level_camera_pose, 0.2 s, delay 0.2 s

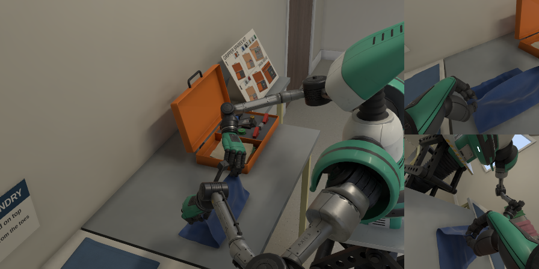R 50 934 1295, -23 90 -36, 38 -26 -89, 0, tips 16 43 122, 23 55 124, 6 54 123, -10 43 56, -22 42 51. L -54 937 1076, 25 93 28, 89 -11 -45, 0, tips 17 -43 122, 23 -56 124, 6 -54 124, -10 -43 56, -22 -42 51. Base. Camera 1838, -3 51 86, 100 6 0
R513734574477590464538474411000t500500500i500500500m500500500r500500500l500500500 L487734519525593528589489455000t500500500i500500500m500500500r500500500l500500500 B500500500

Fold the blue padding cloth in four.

R505739577483591463531469410000t501507497i499495498m500497499 L480740522533592520588478457000t500491497i499505498m500504498
